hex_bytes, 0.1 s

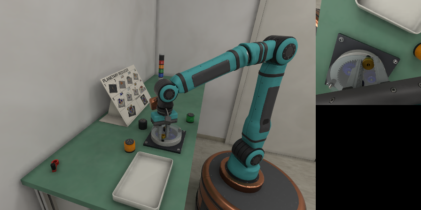R 41 468 665, 0 100 0, -94 0 -34, 24. Camera 537, 1 42 91, 100 -4 0

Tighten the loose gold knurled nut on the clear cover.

8008008008017FCA83FFF
